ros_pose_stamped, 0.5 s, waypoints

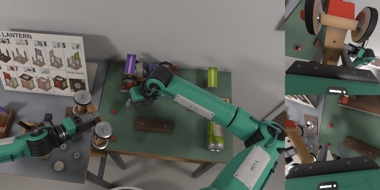R 524 -142 156, 2 48 -87, 26 -85 -46, 32. L 470 5 169, 46 -80 -38, 18 -34 92, 51. Camera 142 -183 1046, 42 0 -91, -9 -100 -4
right_pose: {position: {x: 0.5236, y: -0.1422, z: 0.1558}, orientation: {x: -0.960, y: -0.123, z: -0.044, w: 0.247}}
right_gripper: {position: 0.0320}
left_pose: {position: {x: 0.4700, y: 0.0049, z: 0.1691}, orientation: {x: 0.804, y: 0.211, z: 0.147, w: 0.536}}
left_gripper: {position: 0.0513}

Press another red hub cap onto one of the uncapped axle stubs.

right_pose: {position: {x: 0.5459, y: -0.0807, z: 0.1022}, orientation: {x: -0.846, y: -0.469, z: -0.160, w: 0.196}}
left_pose: {position: {x: 0.4699, y: 0.0134, z: 0.1684}, orientation: {x: 0.793, y: 0.213, z: 0.152, w: 0.551}}
left_gripper: {position: 0.0414}
